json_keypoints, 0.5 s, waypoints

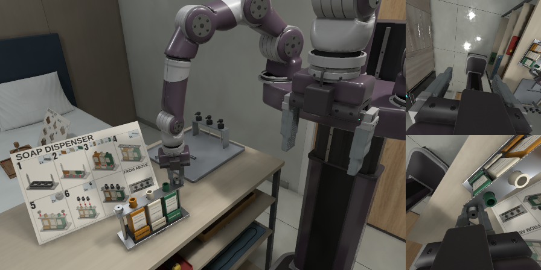R 386 -349 141, -7 -9 -99, 78 -62 0, 24. L 467 123 464, 0 0 -100, 0 -100 0, 94. Base. Camera 854 261 692, -62 -64 -45, -70 71 -4
{"right": {"points": [394.4, -338.5, 259.8, 368.6, -335.4, 140.7, 402.9, -362.6, 140.6]}, "left": {"points": [467.1, 122.8, 584.1, 466.9, 65.9, 464.1, 466.9, 179.9, 464.1]}, "base": [0.0, 0.0, 0.000]}

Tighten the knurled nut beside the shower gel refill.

{"right": {"points": [390.2, -343.6, 262.7, 364.0, -328.7, 142.9, 410.6, -364.5, 142.7]}, "left": {"points": [467.7, 122.2, 584.0, 467.6, 65.3, 463.9, 467.6, 179.3, 464.0]}}
